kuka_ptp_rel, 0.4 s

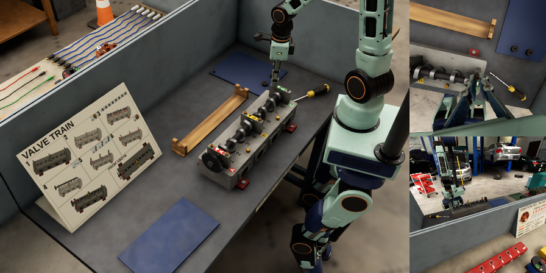R joints 41 10 16 131 -4 40 148, 334 -143 170, -1 1 -100, 19 -98 -1, 10. Torso joints 435. Base. Camera 159 1109 1140, 24 -65 -72, -94 -34 0

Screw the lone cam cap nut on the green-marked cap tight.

PTP_REL {A1 0.25, A2 -0.26, A3 0.05, A4 0.18, A5 0.40, A6 -0.18, A7 -0.45}
GRIP(20.5)
